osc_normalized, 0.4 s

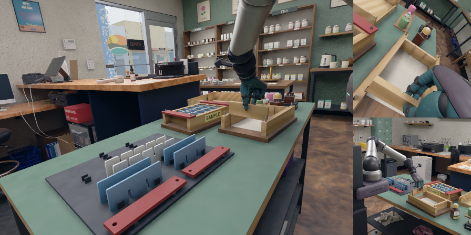R 440 -127 117, 8 -3 -100, -14 -99 2, 7, tips 15 34 124, 24 57 126, 6 57 125, -9 42 58, -20 39 56. Base. Camera 178 621 291, 62 -74 -26, -78 -63 -8

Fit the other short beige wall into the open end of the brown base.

[0.009, -0.003, -0.047, 0.006, 0.085, 0.000, 1.00, 0.000, 0.000, 0.000, 0.000, 0.000, 0.000, 0.000, 0.000, 0.000, 0.000, 0.000, 0.000, 0.000, 0.000, 0.000, 0.000, 0.000, 0.000]
